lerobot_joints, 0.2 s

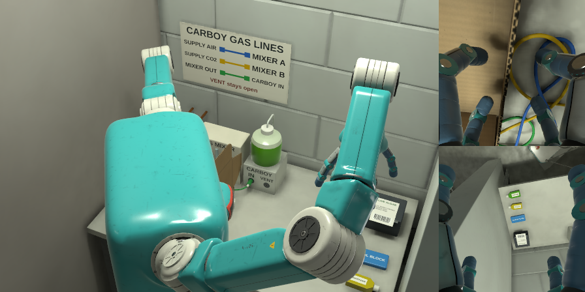R joints 127 63 -75 86 131 -116 -28, 362 -211 708, 0 0 -100, 0 100 0, 126, tips 0 -73 123, 72 0 123, 0 72 123, -72 0 123. L joints 7 91 -90 124 13 -32 96, 58 463 55, -1 -1 -100, -97 -25 1, 65, tips 0 39 123, 39 0 123, 0 -39 123, -39 0 123. Torso joints 629. Base. Camera -12 -948 1426, 12 77 -63, 99 -16 -2
{"right_j1.pos": 127.0, "right_j2.pos": 62.5, "right_j3.pos": -75.0, "right_j4.pos": 86.2, "right_j5.pos": 130.7, "right_j6.pos": -115.6, "right_j7.pos": -28.4, "right_grip.pos": 100, "right_thumb_x.pos": 0.0, "right_thumb_y.pos": -72.6, "right_thumb_z.pos": 123.2, "right_index_x.pos": 72.4, "right_index_y.pos": 0.0, "right_index_z.pos": 123.3, "right_middle_x.pos": 0.0, "right_middle_y.pos": 72.4, "right_middle_z.pos": 123.3, "right_ring_x.pos": -72.4, "right_ring_y.pos": 0.0, "right_ring_z.pos": 123.3, "left_j1.pos": 6.8, "left_j2.pos": 91.4, "left_j3.pos": -90.2, "left_j4.pos": 123.8, "left_j5.pos": 12.6, "left_j6.pos": -32.4, "left_j7.pos": 96.0, "left_grip.pos": 51, "left_thumb_x.pos": 0.0, "left_thumb_y.pos": 38.8, "left_thumb_z.pos": 122.9, "left_index_x.pos": 39.2, "left_index_y.pos": 0.0, "left_index_z.pos": 122.8, "left_middle_x.pos": 0.0, "left_middle_y.pos": -39.3, "left_middle_z.pos": 123.1, "left_ring_x.pos": -39.1, "left_ring_y.pos": 0.0, "left_ring_z.pos": 123.1, "t1.pos": 628.9, "forward.pos": 0.0, "left.pos": 0.0, "turn_left.pos": 0.0}

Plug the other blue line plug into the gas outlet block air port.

{"right_j1.pos": 127.0, "right_j2.pos": 62.6, "right_j3.pos": -75.0, "right_j4.pos": 86.2, "right_j5.pos": 130.7, "right_j6.pos": -115.6, "right_j7.pos": -28.4, "right_grip.pos": 100, "right_thumb_x.pos": 0.0, "right_thumb_y.pos": -72.5, "right_thumb_z.pos": 123.2, "right_index_x.pos": 72.3, "right_index_y.pos": 0.0, "right_index_z.pos": 123.3, "right_middle_x.pos": 0.0, "right_middle_y.pos": 72.3, "right_middle_z.pos": 123.3, "right_ring_x.pos": -72.3, "right_ring_y.pos": 0.0, "right_ring_z.pos": 123.3, "left_j1.pos": 6.9, "left_j2.pos": 91.6, "left_j3.pos": -90.2, "left_j4.pos": 124.0, "left_j5.pos": 12.7, "left_j6.pos": -32.4, "left_j7.pos": 95.9, "left_grip.pos": 52, "left_thumb_x.pos": 0.0, "left_thumb_y.pos": 39.0, "left_thumb_z.pos": 122.9, "left_index_x.pos": 39.8, "left_index_y.pos": 0.0, "left_index_z.pos": 122.8, "left_middle_x.pos": 0.0, "left_middle_y.pos": -39.7, "left_middle_z.pos": 123.1, "left_ring_x.pos": -40.0, "left_ring_y.pos": 0.0, "left_ring_z.pos": 123.8, "t1.pos": 628.9, "forward.pos": 0.0, "left.pos": 0.0, "turn_left.pos": 0.0}
